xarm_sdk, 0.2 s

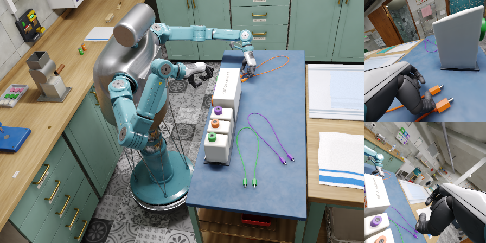R 449 -221 1271, 29 19 -94, 77 54 35, 13, tips 17 27 106, 17 67 108, 6 43 74. L 547 286 908, -25 -31 -92, -67 74 -7, 13, tips 17 -27 107, 17 -67 107, 6 -44 75. Base. Camera 750 -1301 2158, -27 67 -69, 96 23 -15
right.set_servo_cartesian([449.4, -221.0, 1271.2, 159.7, 0.4, 125.1])
right.set_gripper_position(118)
right.move_thumb(16.8, 26.9, 106.3)
right.move_index(17.4, 67.2, 107.5)
right.move_middle(6.2, 43.4, 74.4)
left.set_servo_cartesian([546.7, 286.2, 908.4, -175.8, -23.0, -139.5])
left.set_gripper_position(119)
left.move_thumb(17.2, -26.7, 106.5)
left.move_index(17.5, -66.8, 107.4)
left.move_middle(6.3, -43.6, 74.6)
base.move(0.0, 0.0, 0.0)

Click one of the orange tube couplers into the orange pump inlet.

right.set_servo_cartesian([449.6, -220.9, 1271.3, 159.7, 0.4, 125.1])
right.set_gripper_position(119)
right.move_thumb(16.8, 26.8, 106.3)
right.move_index(17.4, 66.8, 107.3)
right.move_middle(6.2, 43.5, 74.8)
left.set_servo_cartesian([543.7, 282.2, 903.9, -172.3, -22.8, -140.9])
left.set_gripper_position(118)
left.move_thumb(17.4, -27.0, 106.5)
left.move_index(17.3, -67.7, 107.6)
left.move_middle(6.2, -43.6, 75.1)
base.move(0.2, 0.2, 0.0)
